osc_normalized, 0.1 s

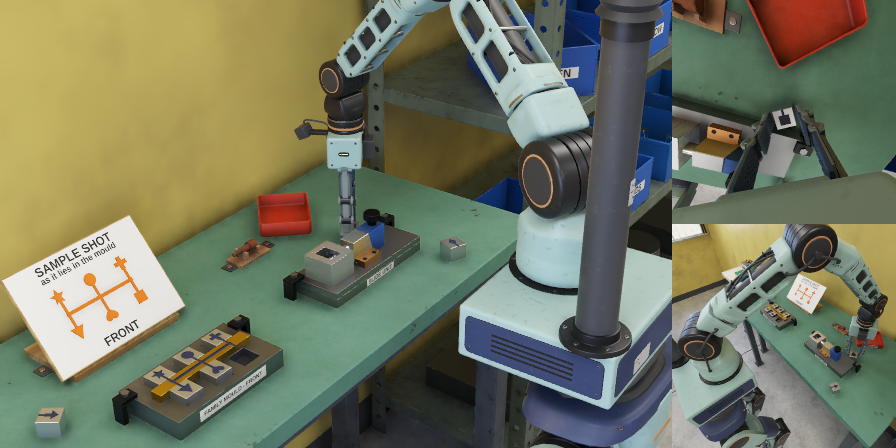R 549 -199 43, 0 0 -100, 52 -85 0, 41. Base. Camera -508 1223 987, 53 -70 -47, -80 -60 -3

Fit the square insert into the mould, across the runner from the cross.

[0.000, 0.000, 0.000, 0.000, 0.000, 0.000, 0.67, 0.000, 0.000, 0.000]
